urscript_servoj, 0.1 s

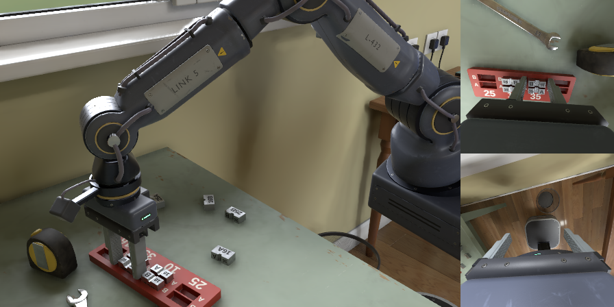R joints -41 37 -2 73 -14 84 42, 444 41 255, 0 0 -100, 0 -100 0, 110. L joints 72 34 -9 68 1 58 -150, 167 730 27, 0 0 -100, 94 33 0, 43. Torso joints 462. Camera -365 880 474, 76 -48 -45, -54 -84 -1
servoj([-0.7105, 0.6421, -0.0305, 1.2684, -0.2514, 1.4613, 0.7405]) # right
rq_move(0) # right
servoj([1.2645, 0.5931, -0.1514, 1.1900, 0.0169, 1.0170, -2.6182]) # left
rq_move(155) # left
set_torso([0.462])

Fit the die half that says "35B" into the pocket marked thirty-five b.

servoj([-0.7103, 0.6413, -0.0305, 1.2692, -0.2514, 1.4609, 0.7404]) # right
servoj([1.2634, 0.5776, -0.1520, 1.1843, 0.0145, 1.0373, -2.6178]) # left
rq_move(141) # left
